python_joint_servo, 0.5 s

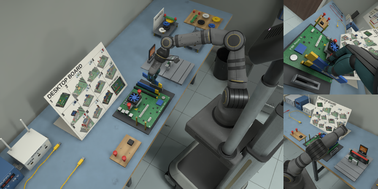R joints -134 -39 -111 101 1 53 -78, 447 156 113, 1 1 -100, -3 100 1, 2, tips 12 31 105, 20 45 106, 5 47 105. Torso joints 524. Base. Camera -177 807 1157, 45 -41 -79, -67 -74 0
arm.servo_j([-2.340, -0.676, -1.942, 1.765, 0.014, 0.919, -1.364])
arm.gripper.move(0.002)
arm.move_thumb(0.012, 0.031, 0.105)
arm.move_index(0.020, 0.045, 0.106)
arm.move_middle(0.005, 0.047, 0.105)
torso.move(0.524)
base.move(0.000, 0.000, 0.000)

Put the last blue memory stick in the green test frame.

arm.servo_j([-2.590, -0.849, -2.051, 1.629, -0.094, 0.962, -1.464])
arm.gripper.move(0.000)
arm.move_thumb(0.015, 0.046, 0.100)
arm.move_index(0.018, 0.038, 0.103)
arm.move_middle(0.005, 0.040, 0.102)
